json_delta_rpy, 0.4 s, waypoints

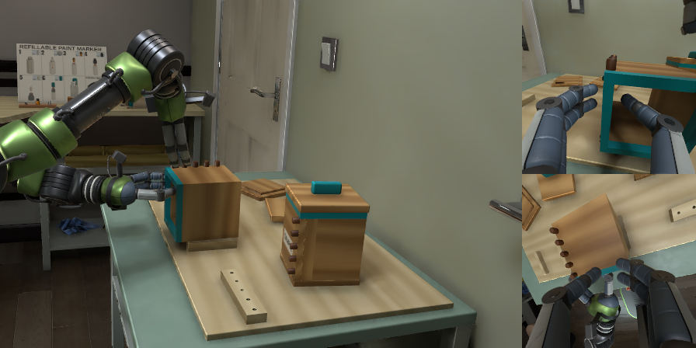R 581 3 1008, 25 14 -96, -27 -94 -21, 21, tips 0 -19 146, 12 18 147, -12 19 147. L 585 96 913, 100 7 1, 7 -100 -2, 33, tips 0 26 145, 12 -24 146, -12 -24 146. Base. Camera 312 -1055 1296, 37 89 -28, 93 -37 6

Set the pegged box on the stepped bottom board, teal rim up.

{"right": {"position": {"x": -12.9, "y": -110.8, "z": 1.4}, "rotation": {"roll": -7.7, "pitch": -15.5, "yaw": 7.9}, "grip": 0.29, "thumb": {"thumb_x": 0.0, "thumb_y": -7.7, "thumb_z": 0.2}, "index": {"index_x": 0.0, "index_y": 7.6, "index_z": 0.0}, "middle": {"middle_x": 0.0, "middle_y": 7.7, "middle_z": 0.0}}, "left": {"position": {"x": -41.1, "y": -6.9, "z": -0.4}, "rotation": {"roll": 0.0, "pitch": -5.3, "yaw": -1.8}, "grip": 0.54, "thumb": {"thumb_x": 0.0, "thumb_y": 20.6, "thumb_z": 0.4}, "index": {"index_x": 0.0, "index_y": -22.0, "index_z": 0.4}, "middle": {"middle_x": 0.0, "middle_y": -21.8, "middle_z": 0.5}}, "base": {"forward": 0.1, "left": -0.3, "turn_left": 0.0}}
